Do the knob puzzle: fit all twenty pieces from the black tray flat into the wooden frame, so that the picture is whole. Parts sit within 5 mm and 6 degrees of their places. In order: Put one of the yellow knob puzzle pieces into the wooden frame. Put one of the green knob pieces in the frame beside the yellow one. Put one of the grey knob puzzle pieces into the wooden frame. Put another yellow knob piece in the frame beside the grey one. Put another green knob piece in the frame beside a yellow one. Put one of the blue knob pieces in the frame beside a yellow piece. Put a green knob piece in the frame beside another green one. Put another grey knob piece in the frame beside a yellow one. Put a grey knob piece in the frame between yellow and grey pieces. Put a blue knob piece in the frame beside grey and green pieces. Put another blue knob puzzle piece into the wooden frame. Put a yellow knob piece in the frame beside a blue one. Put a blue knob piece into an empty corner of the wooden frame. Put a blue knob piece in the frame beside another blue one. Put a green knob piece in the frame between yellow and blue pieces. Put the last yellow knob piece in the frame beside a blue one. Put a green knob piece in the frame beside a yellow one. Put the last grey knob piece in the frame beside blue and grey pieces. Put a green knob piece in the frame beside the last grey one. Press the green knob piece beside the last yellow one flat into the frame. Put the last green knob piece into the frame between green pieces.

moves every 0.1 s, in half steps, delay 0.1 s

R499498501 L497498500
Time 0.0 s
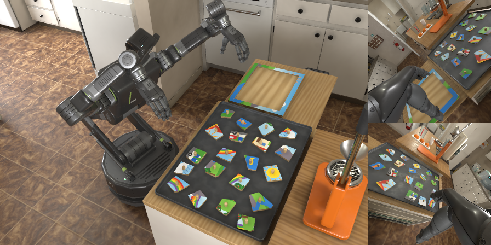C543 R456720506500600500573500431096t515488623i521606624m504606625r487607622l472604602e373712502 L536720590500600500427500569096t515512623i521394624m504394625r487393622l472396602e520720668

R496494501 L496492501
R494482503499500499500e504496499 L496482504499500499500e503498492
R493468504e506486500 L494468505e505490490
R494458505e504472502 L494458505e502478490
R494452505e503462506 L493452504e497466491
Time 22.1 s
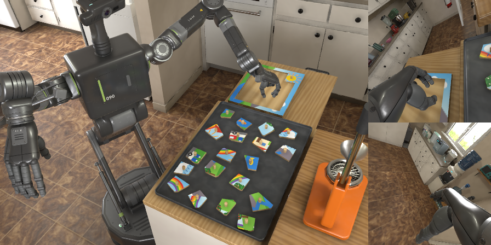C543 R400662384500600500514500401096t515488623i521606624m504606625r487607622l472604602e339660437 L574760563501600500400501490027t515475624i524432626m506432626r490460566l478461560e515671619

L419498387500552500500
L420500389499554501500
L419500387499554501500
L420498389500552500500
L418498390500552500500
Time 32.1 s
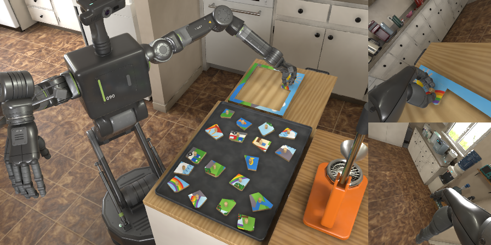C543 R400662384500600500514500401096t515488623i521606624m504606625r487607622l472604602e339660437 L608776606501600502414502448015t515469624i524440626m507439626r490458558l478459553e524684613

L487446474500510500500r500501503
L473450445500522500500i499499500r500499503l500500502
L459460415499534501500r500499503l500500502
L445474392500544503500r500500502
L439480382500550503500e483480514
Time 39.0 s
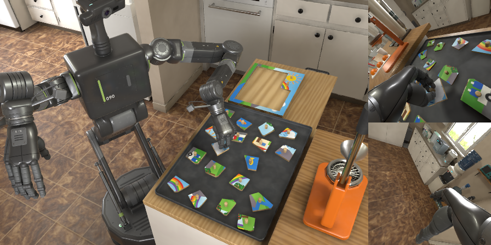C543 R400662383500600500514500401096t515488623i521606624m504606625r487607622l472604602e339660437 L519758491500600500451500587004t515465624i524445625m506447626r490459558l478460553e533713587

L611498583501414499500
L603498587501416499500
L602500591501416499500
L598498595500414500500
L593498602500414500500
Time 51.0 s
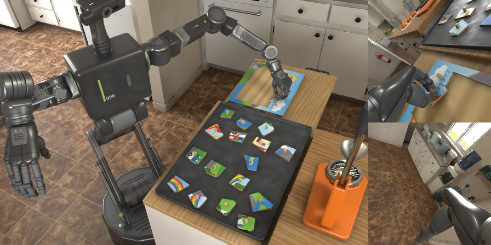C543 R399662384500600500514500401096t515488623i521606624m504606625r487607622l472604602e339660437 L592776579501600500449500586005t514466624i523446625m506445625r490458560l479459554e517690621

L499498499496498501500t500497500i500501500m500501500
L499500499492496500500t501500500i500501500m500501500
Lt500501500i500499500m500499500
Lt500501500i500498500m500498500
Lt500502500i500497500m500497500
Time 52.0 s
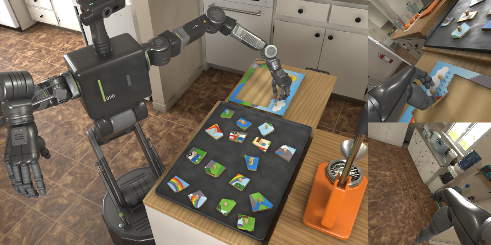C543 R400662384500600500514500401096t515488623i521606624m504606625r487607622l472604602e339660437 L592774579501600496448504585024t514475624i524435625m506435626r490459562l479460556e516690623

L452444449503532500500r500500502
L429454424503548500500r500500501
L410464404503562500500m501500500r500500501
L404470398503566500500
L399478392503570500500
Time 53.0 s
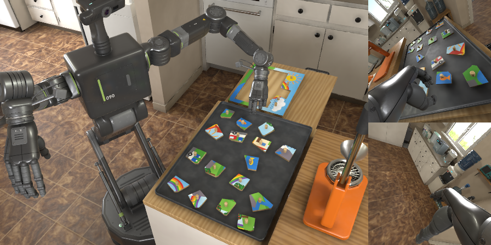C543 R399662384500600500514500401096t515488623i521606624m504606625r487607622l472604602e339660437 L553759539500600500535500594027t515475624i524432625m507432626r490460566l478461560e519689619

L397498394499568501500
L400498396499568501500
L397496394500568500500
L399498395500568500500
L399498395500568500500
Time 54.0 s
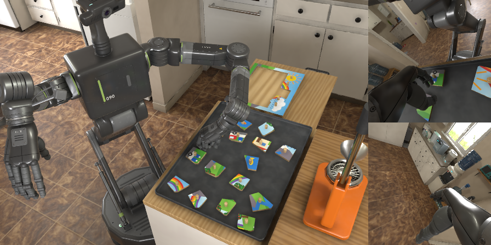C543 R400662383500600500514500401096t515488623i521606624m504606625r487607622l472604602e339660437 L499759483500600500600500494027t515475624i524432625m507432626r490460566l478461560e535704548

L397498396500568500500
L398498401499566501500e415492333
L409502410497560500500e405486356
L423506424499552499500e405492384
L448518450499536499500e425506423
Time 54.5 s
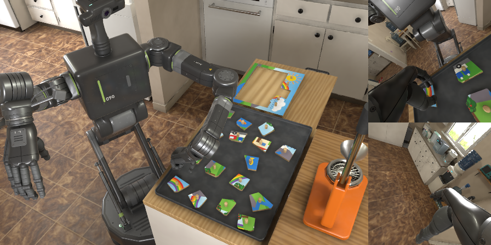C543 R399662383500600500514500401096t515488623i521606624m504606625r487607622l472604602e339660437 L475760458500600500581500441027t515475624i524432625m507432626r490460566l478461560e514704510

L473524474500520500500
L492522491
L497514500
L500506503497500500500
hold
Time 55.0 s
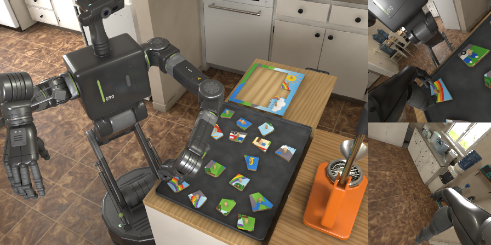C543 R399662383500600500514500401096t515488623i521606624m504606625r487607622l472604602e339660437 L469764453500600501573501431027t515475624i524432625m507432626r490460566l478461560e508706504

hold
hold
hold
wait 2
L503498506
hold
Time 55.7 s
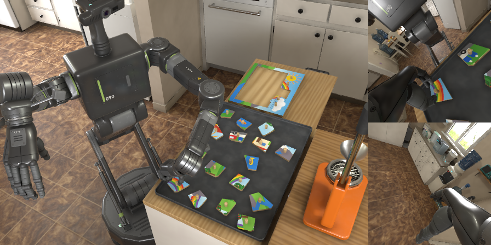C543 R399662383500600500514500401096t515488623i521606624m504606625r487607622l472604602e339660437 L469765453500600500573500431027t515475624i524432625m507432626r490460566l478461560e508706504

L503498506
hold
hold
hold
L501506501t500496500i500503500m500505500
L504514502t500495500i500504500m500506500
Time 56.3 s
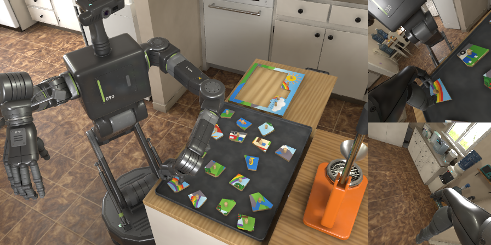C543 R399662383500600500514500401096t515488623i521606624m504606625r487607622l472604602e339660437 L469765453500600500573500431027t515474624i524432625m507433626r490460566l478461560e508706505

L504520502t500495500i500504500m500506500
L503518503t500496500i500504500m500506500
L501514504t500496500i500504500m500506500
Lt500496500i500504500m500506499
L500502503t500496500i500505500m500506499
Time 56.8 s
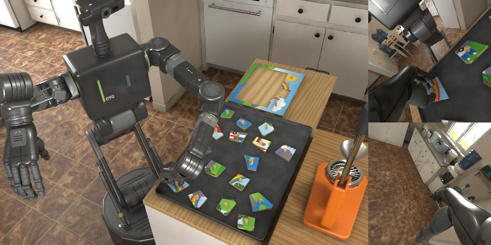C543 R399662383500600500514500401096t515488623i521606624m504606625r487607622l472604602e339660437 L470769453500600500572500431012t515468624i524438625m507442626r490460566l478461560e508709505

Lt500496500i500505500m500506500
Lt500499500i500505500m499500500
L501496501t500496498i500501499m499500499l501500499
L501486501t501492497i499502498m499502498r500500498l501500497
L503474503500498500500t501494498i499501499m500502499r500500497
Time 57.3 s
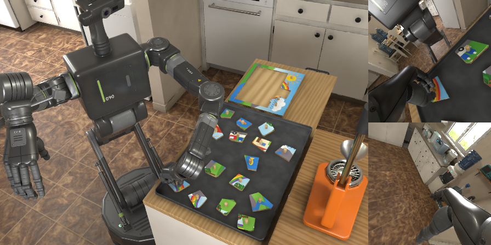C543 R399662383500600500514500401096t515488623i521606624m504606625r487607622l472604602e339660437 L470769453500600500573500431005t515465624i524442626m506447625r490460566l479461559e508709505

L508456512500492500500t501497500r500500497l500500497
L518448522500482500500t501497500i499504499r500500497l500499498e537474528
L534454539500464500500r500499498l500499498e563476559
L551468557500446500500i499505499r500499498e581486589
L566484573500430500500t501496499e591496623
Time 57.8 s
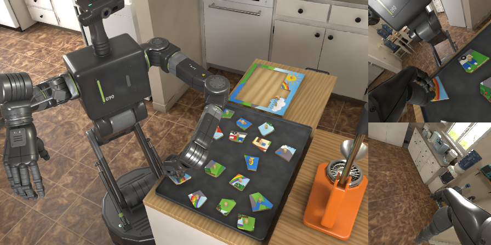C543 R399662383500600500514500401096t515488623i521606624m504606625r487607622l472604602e339660437 L475760458501600500584500445004t515464624i524441626m506448624r490460561l479460555e520704516

L573492580499422501500e585498643
L574498584500418503500e572498655
L575498586501416501500t501494498i499505498m500501500r499499499l500499499e556492664
L574498584501416501500t501493498i499506498m500502500r499499498e539484667
L574498584500418500500l500499498
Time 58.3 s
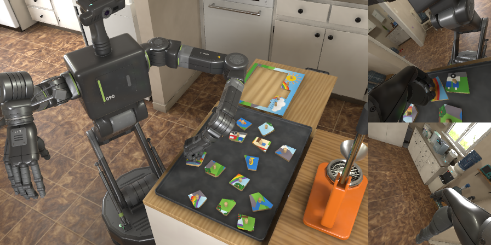C543 R399662383500600500514500401096t515488623i521606624m504606625r487607622l472604602e339660437 L491758476500600500600500504003t515463624i524442626m506448624r490459560l479460554e535703547

L574500584500418500500r500499498
L575498583500418500500
L574498581500418500500
L574498581500418500500
L572500583500418500500
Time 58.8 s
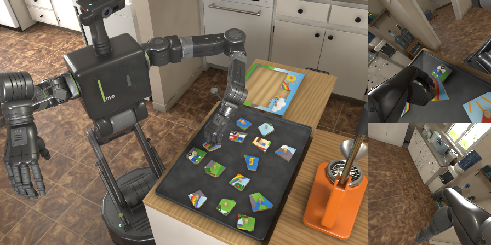C543 R400662383500600500514500401096t515488623i521606624m504606625r487607622l472604602e339660437 L510758496500600500572500569003t515463624i524442626m506449625r490458558l478459553e536698587

L571498581500418500500
L571498581500418500500
L574498581500418500500
L573498580501420499500e442480576
L573498580501418499500
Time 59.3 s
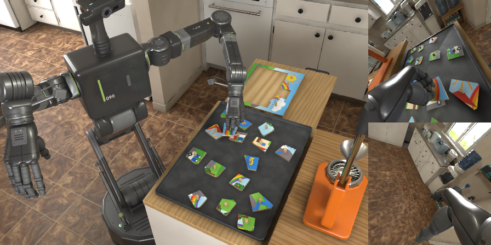C543 R399662384500600500514500401096t515488623i521606624m504606625r487607622l472604602e339660437 L529758517500600500507500600003t515463624i524442626m506449625r490458558l478459552e522690615

L574498581500416500500
L571500581500418500500t502494498
L574498581500416500500i499506498e461498534
L575498580500416500500e469506526
L577498582500416500500e477510519
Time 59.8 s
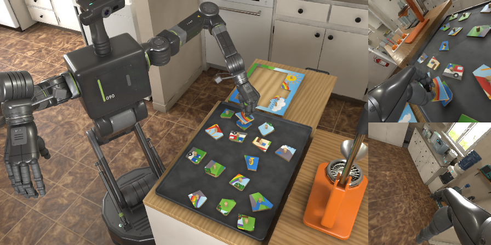C543 R399662384500600500514500401096t515488623i521606624m504606625r487607622l472604602e339660437 L550758540500600499435500576003t515463624i524442626m506449625r490458558l478459552e508687630

L575500580503418500500e488510511
L574500579503416500500
L575504580503414500500
L575508580501416499500
L575510580501416499500
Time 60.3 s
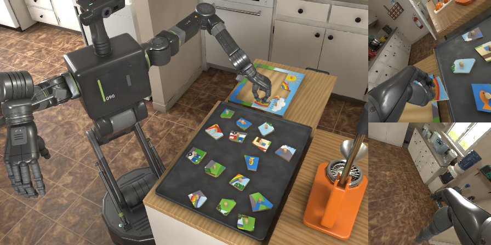C543 R399662384500600500514500401096t515488623i521606624m504606625r487607622l472604602e339660437 L569759560500600500401500513002t515463624i524442626m506449625r490458558l478459552e508689630

L574512579500416500500
L574514579501416501500e538514467
L574514579503418500500e542516460
L571514576503418500500
L564520568503426500500
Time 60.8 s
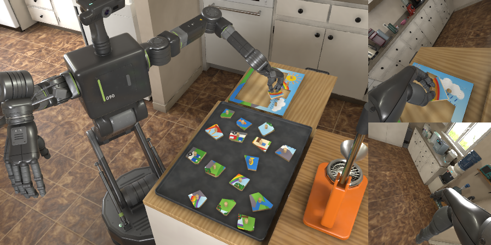C543 R399662384500600500514500401096t515488623i521606624m504606625r487607622l472604602e339660437 L588763581500600499417500444002t515463624i524442626m506449625r490458558l478459552e517692622

L553526557501436501500
L537534539500456500500
L519538520500476500500
L507528507501490499500
L500514500
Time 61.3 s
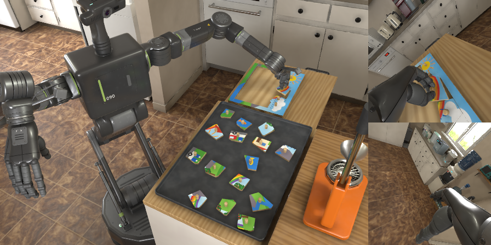C543 R400662384500600500514500401096t515488623i521606624m504606625r487607622l472604602e339660437 L599770592500600499445500416002t515463624i524442626m506449625r490458558l478459552e524693613

L497504500t502496499m500499500
Lr500500501l501501501
Li499505498
Lt501496499
hold
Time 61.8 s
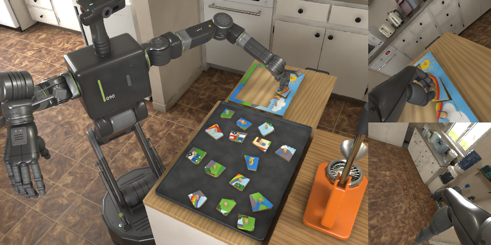C543 R399662384500600500514500401096t515488623i521606624m504606625r487607622l472604602e339660437 L599773592500600500447500415003t515464624i524442625m506449625r490458559l479460553e524693612

hold
L497496497
L497496494
L497496494
hold
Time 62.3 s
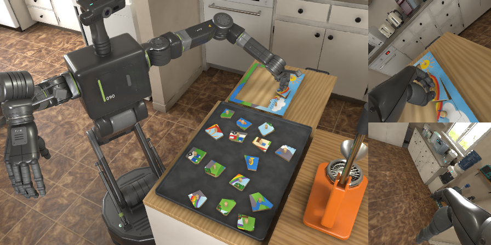C543 R400662384500600500514500401096t515488623i521606624m504606625r487607622l472604602e339660437 L599772592500600500447500415003t515464624i524442625m506449625r490458559l479460553e524693612

hold
hold
L496500498500492497500
L496502498499482493500
L496504498499482493500
